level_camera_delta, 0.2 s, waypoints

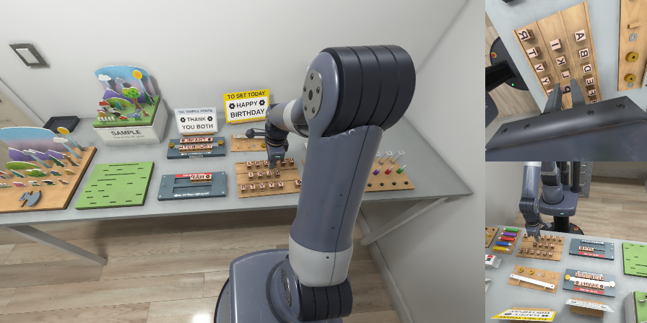R 107 589 459, 0 100 0, -9 0 100, 19. Base. Camera 685, 0 78 62, 100 0 0

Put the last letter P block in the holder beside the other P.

R448497496500500501481
